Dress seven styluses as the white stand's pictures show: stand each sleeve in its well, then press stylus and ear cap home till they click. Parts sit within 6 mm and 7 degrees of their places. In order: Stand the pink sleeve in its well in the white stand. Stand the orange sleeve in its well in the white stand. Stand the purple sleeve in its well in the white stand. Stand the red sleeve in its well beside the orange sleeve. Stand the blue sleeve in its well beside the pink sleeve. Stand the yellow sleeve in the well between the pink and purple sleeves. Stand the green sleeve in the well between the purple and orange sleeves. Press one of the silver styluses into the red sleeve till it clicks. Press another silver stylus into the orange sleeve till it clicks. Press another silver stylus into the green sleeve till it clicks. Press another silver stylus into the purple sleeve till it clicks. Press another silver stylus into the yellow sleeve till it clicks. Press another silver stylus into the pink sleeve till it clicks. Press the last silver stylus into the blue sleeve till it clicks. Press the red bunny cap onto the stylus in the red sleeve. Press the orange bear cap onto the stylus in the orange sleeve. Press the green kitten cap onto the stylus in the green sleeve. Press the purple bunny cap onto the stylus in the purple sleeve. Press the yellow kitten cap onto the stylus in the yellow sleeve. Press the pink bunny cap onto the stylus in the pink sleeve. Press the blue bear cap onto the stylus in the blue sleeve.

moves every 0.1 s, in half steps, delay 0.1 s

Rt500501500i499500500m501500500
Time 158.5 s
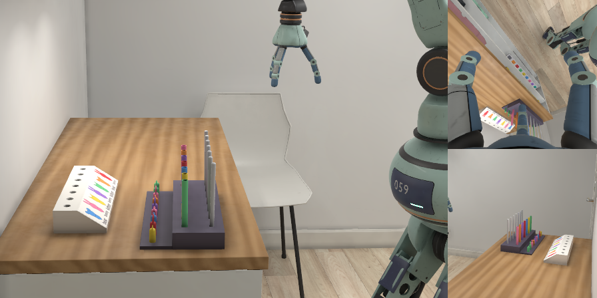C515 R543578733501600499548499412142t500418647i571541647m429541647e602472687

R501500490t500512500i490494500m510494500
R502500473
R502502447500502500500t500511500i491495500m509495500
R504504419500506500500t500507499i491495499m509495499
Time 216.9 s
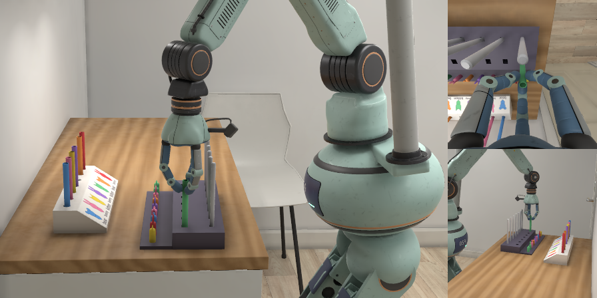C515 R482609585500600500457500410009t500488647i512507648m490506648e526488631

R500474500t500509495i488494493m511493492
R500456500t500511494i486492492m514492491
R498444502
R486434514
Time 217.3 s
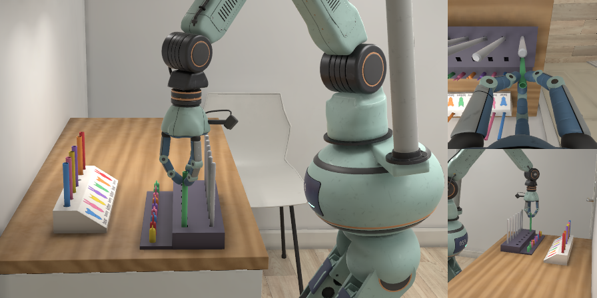C515 R482602585499600500457500410006t500489646i511506646m491505646e530484634

R470432531
R451454552
R435480568
R430492575
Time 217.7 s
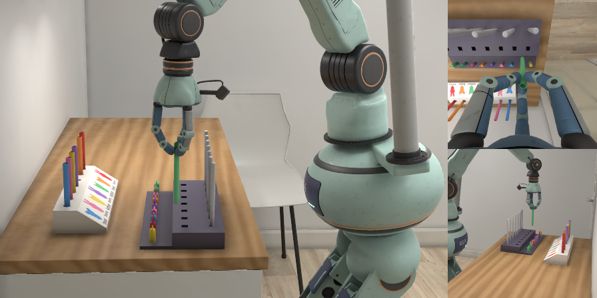C515 R474591594500600500457499410006t500489646i510506646m491505646e530482641

R430494577502498500500
R433494581
R433492579
R433492579
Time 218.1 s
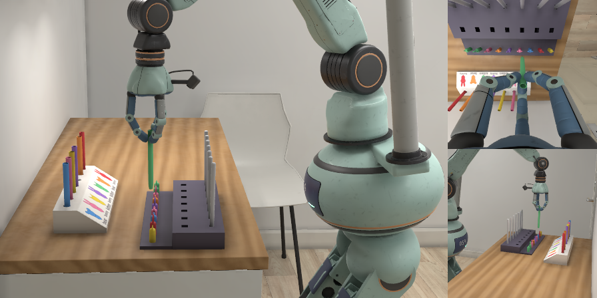C515 R458589611500600500458500409006t500489646i510506646m491505646e524484647

R432494575
R430494575
R428492573
R423492568
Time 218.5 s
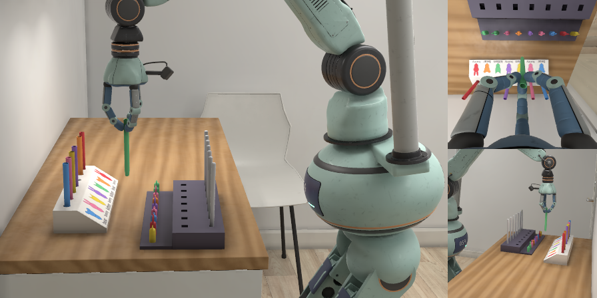C515 R443587627500600500458500409006t500489646i510506646m491505646e516488652

R420494564
R418494559
R419496552
R429504541
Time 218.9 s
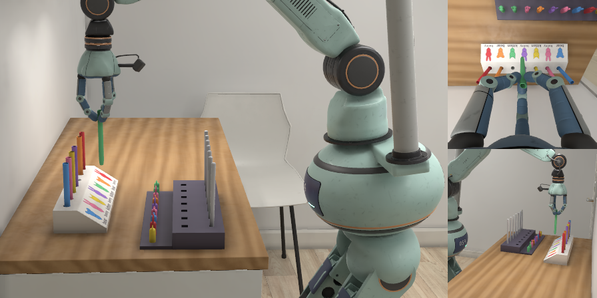C515 R425586640501600500458500409006t500489646i510506646m491505646e505499656

R444512528
R468518515
R487518506
R496510501
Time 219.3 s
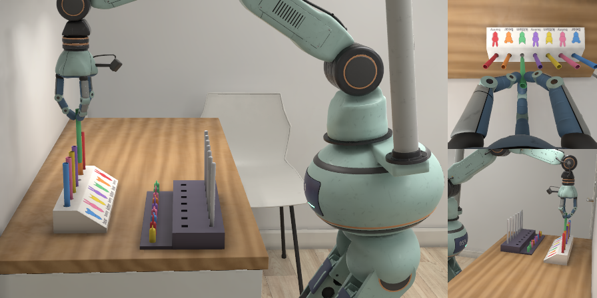C515 R415589646501600500458500409006t500489646i510506646m491505646e498507657

hold
hold
hold
hold
R502514500498498500500
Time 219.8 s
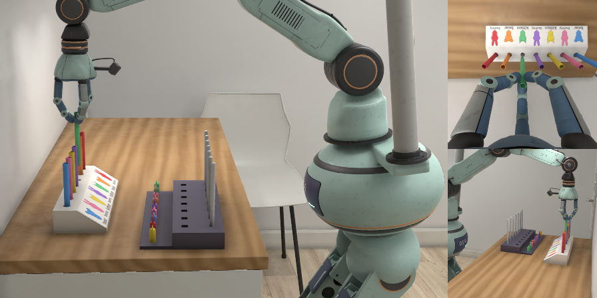C515 R414589646500600500458500409006t500489646i510506646m491505646e498507657

R500528500
R500536500
R500536500
R500532500
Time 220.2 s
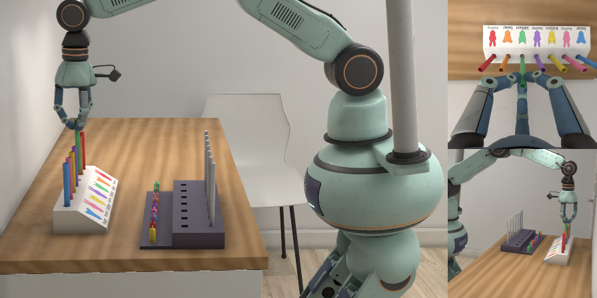C515 R414596646500600499458499409006t500489646i510506646m491505646e497509657

R500528500
R500534500
R500538500t499509496i489492493m514494492
R500532500
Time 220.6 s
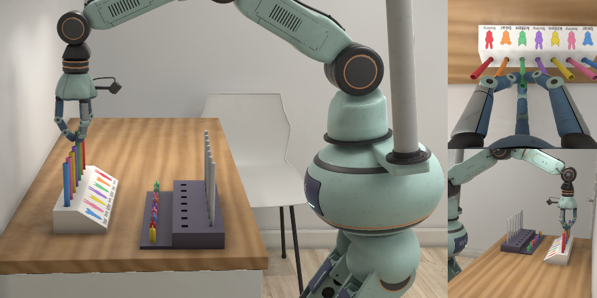C515 R415603646500600499458499409006t500489646i510506646m491505646e495511657

R500522500
R500512500
R500504500
hold
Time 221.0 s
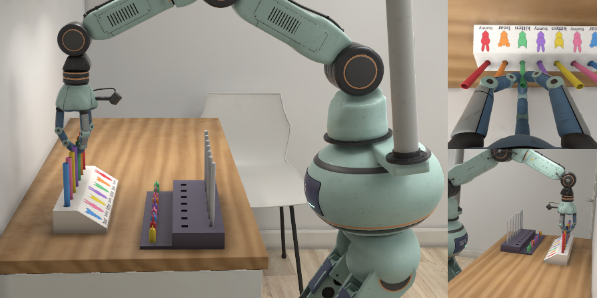C515 R414607646500600499458499409006t500489646i510506646m492505646e495513657

hold
Rt500505498i494496497m507496497
Rt500500499i499500500m501500500
Rt500498500i502501500m498501500
Rt500496500i504502500m497502500
Rt500490500i509505499m490506499
Rt500489500i510506500m489507500
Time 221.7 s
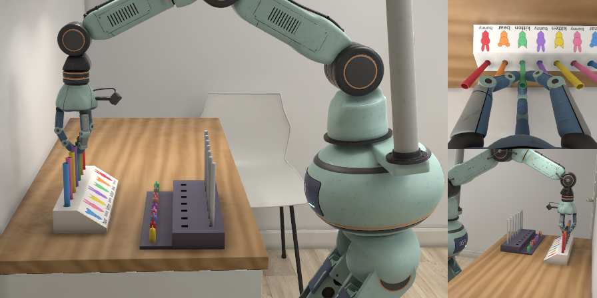C515 R414607646500600499458499409012t500486646i513507646m489506646e495513657

Rt500493500i506504500m492505500
Rm496502501
R500494500
R500482500
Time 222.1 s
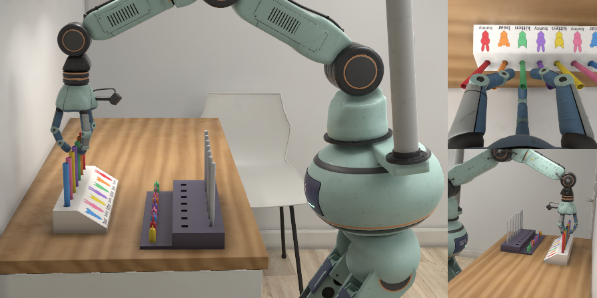C515 R414607646500600499458499409031t500477646i520512646m480512646e495512657

R500468500
R500454500
R521452503
R553458506
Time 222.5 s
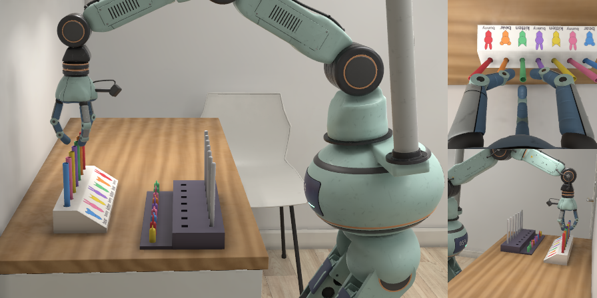C515 R415599646500600499458499409031t500477646i520512646m480512647e498507657

R582468508
R598478510
R607486511500502498500
R607488511
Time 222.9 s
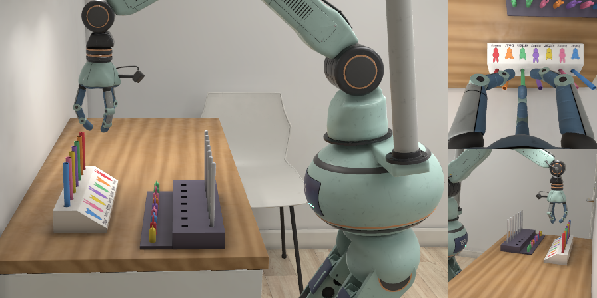C515 R433593648499600499458499409031t500477646i520512646m480512647e513490659

R605488511
R605488511
R605488511502500498500
R605488513
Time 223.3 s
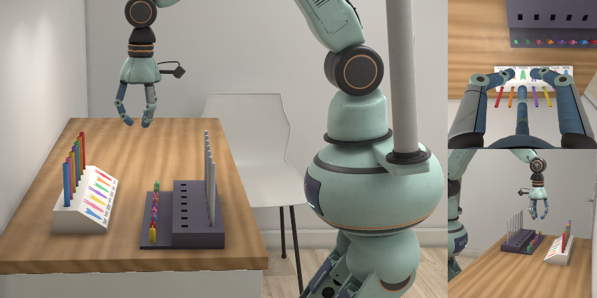C515 R457590651499600499457499410031t500477646i520512646m480512647e531477661

R605488511
R605488511
R595492510
R580500509
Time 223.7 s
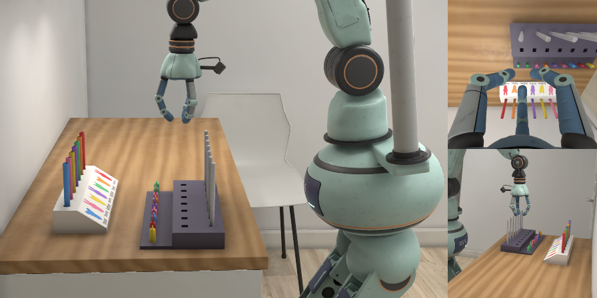C515 R480588653499600500457499410031t500477646i520512646m480512647e549470663

R553508506
R527516502
R508514501
R502508500
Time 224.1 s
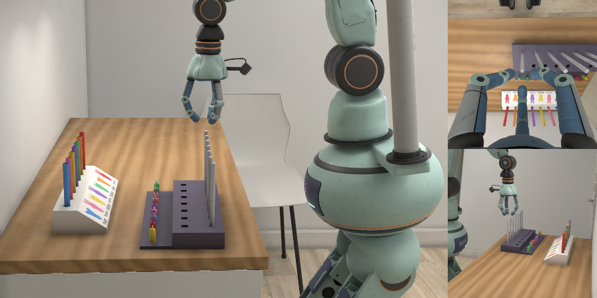C515 R490590655500600500457500410031t500477646i520512646m480512647e553469664

hold
hold
hold
hold
R498518500t500505500i497498500m505497499
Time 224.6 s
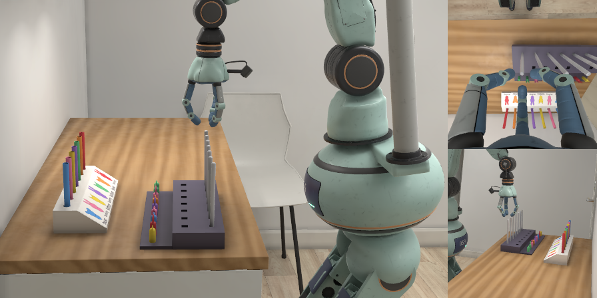C515 R490591655500600500457500410031t500477646i520512646m480512647e553469664

R496536503m505497499
R496542503m505497500
R498540500t500505500i497498500m504498500
R500528500t500505500i497498500m503498500
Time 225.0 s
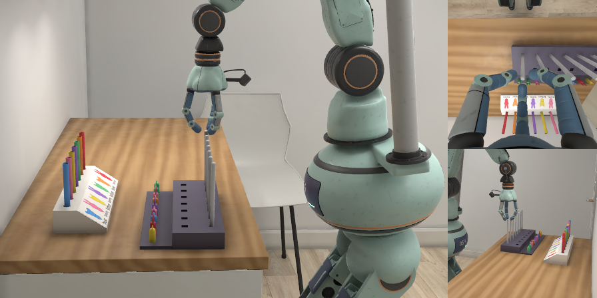C515 R490598655500600500457500410022t500482646i518510646m484509646e546471663

R500516500i497498500m504498500
Rt500505500i496498500m504498500
Rt500505500m504498500
Ri496498500m504497500
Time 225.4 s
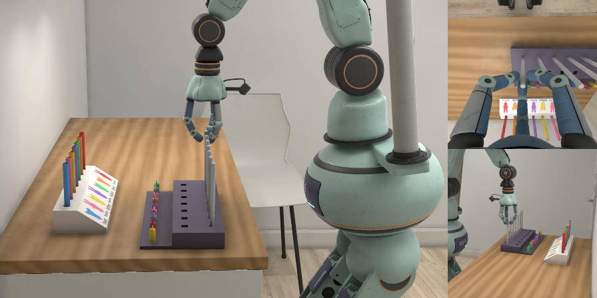C515 R490601655500600500457500410013t500487646i515508646m488507647e544471663

R500498500t500505500i496498500m504497500
R500486500t500505500i496498500m504497500
R500472500t500501499i499499499m502499499
R502454500t500506496i492495495m509495494
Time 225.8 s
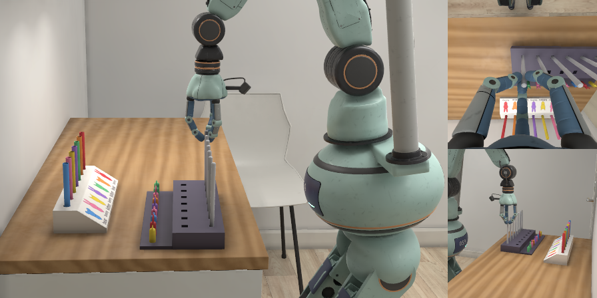C515 R490599655500600500457500410006t500492647i512507647m491505648e547470663

R496440501t500511492i484490489m516491488
R474436504t500515491i480489487m520489486
R447438510m519490487
R423452513
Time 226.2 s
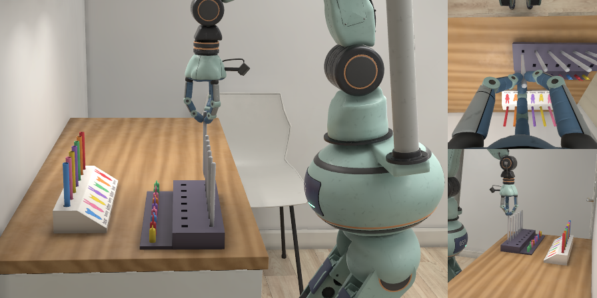C515 R486586655500600500458500409003t500493645i511506646m492504646e552469664

R408464518
R404470518
R404472518
R405472516
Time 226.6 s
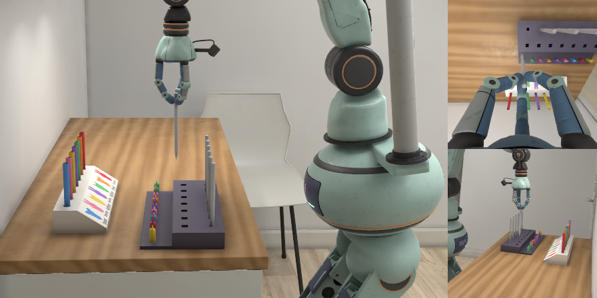C515 R468579658501600499457500410002t500493645i511506646m492504646e543472664

R406472518
R406470518
R405472516
R405472516502500502500
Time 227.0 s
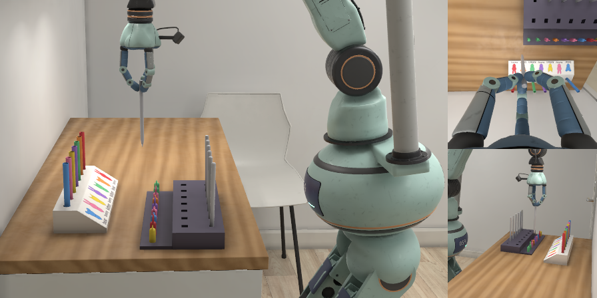C515 R445571662501600499457500409002t500493645i511506646m492504646e524481665

R406472518
R406470518
R410474517m519492487
R421482514
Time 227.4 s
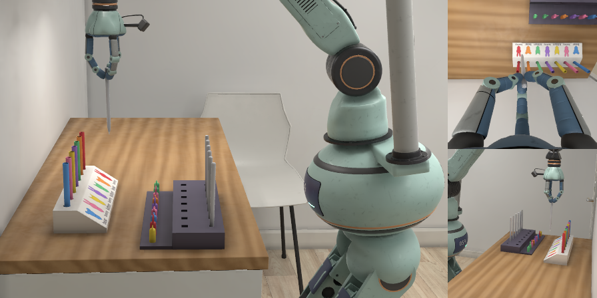C515 R424565666501600500458501409002t500493645i511506646m492504646e508495666

R435490512
R454496507
R472498504
hold
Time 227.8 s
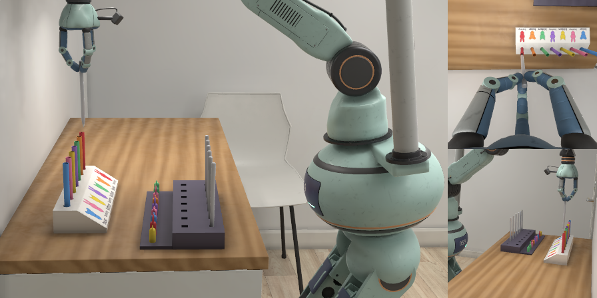C515 R411563668501600500458501409002t500493645i511506646m493504645e497508667

R498500500
R500500500
hold
hold
R507504505494498501500
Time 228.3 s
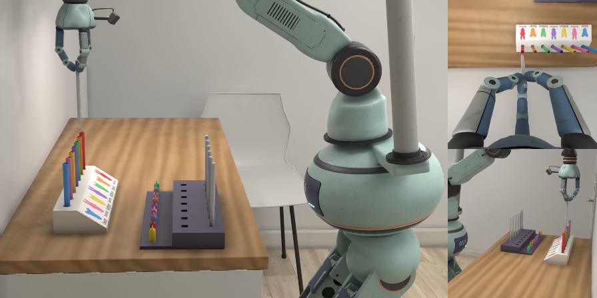C515 R411563668500600500458500409002t500493645i511506646m493504645e497508667

R511510508492500501500
R509512507494500501500
R502514502
R500520500
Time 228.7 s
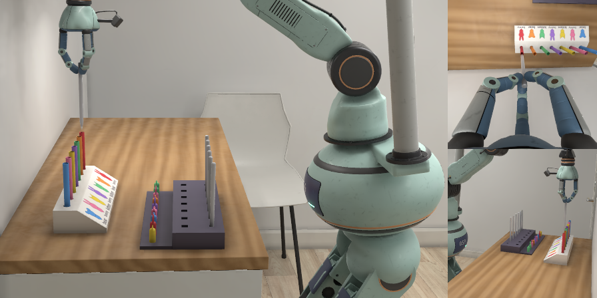C515 R412565670500600496458496409002t500493645i511506646m493504645e499505669

R500526500i480489487m519493488
R500542500
R498558500
R498572500
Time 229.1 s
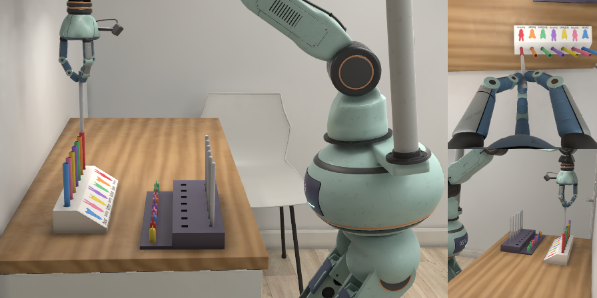C515 R412573670500600496458496409002t500493645i511506646m493504646e499506669

R498578500
R500582500
R500580500
R500570500
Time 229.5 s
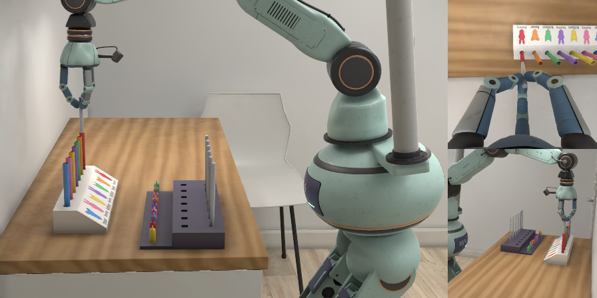C515 R412590670500600496458496409002t500493645i511506646m493504646e496509669

R500556500
R500538500
R500524500
R500518500
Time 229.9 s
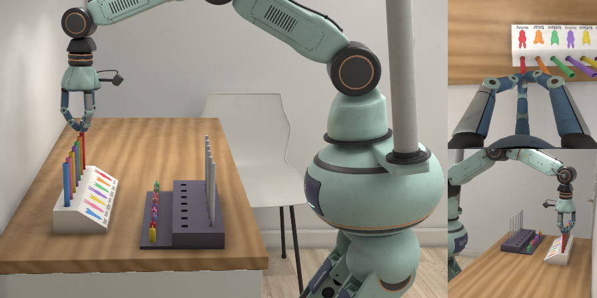C515 R412601670500600496458496409002t500493645i511506646m493504645e495512669

R500520500t501512493i480490487
hold
R500518500t500513492i481490488m518489487
hold
